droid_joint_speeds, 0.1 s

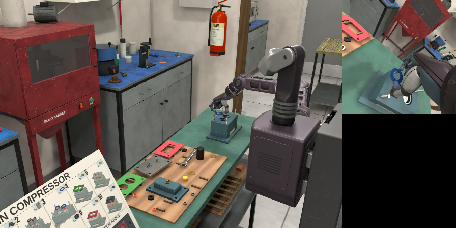R joints 106 82 -108 82 96 -51 -6, 496 -476 134, 0 1 -100, 100 7 0, 20, tips 13 16 91, 14 60 92, 5 37 57, -8 35 50, -18 34 46. Torso joints 662. Base. Camera -202 885 775, 54 -75 -39, -81 -59 0

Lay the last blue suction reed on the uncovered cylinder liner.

[-0.31, -0.12, 0.04, -0.79, 0.28, 0.22, -0.19, 0.94, 0.000, 0.000, 0.000, 0.000, 0.000, 0.000, 0.000, 0.000, 0.000, 0.000, 0.000, 0.000, 0.000, 0.000, 0.000, 0.000, 0.000, 0.000, 0.00]
